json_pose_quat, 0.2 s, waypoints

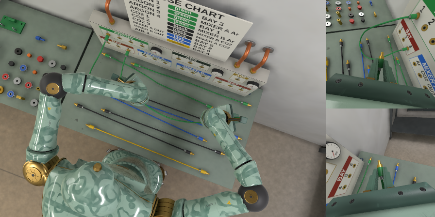R 539 -399 1019, 31 -57 -76, -88 -47 -1, 15. L 523 132 1007, 28 57 -77, 90 -44 0, 15. Base. Camera 311 -145 2072, 15 5 -99, 35 -94 0
{"right": {"position": [0.539, -0.399, 1.019], "rotation": [0.173, 0.805, -0.484, 0.296], "gripper": 0.015}, "left": {"position": [0.523, 0.132, 1.007], "rotation": [0.180, -0.799, -0.496, -0.287], "gripper": 0.015}, "base": [0.000, 0.000, 0.000]}

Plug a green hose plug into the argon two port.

{"right": {"position": [0.535, -0.356, 1.029], "rotation": [0.148, 0.835, -0.432, 0.306], "gripper": 0.000}, "left": {"position": [0.520, 0.143, 1.028], "rotation": [0.163, -0.831, -0.439, -0.300], "gripper": 0.000}}
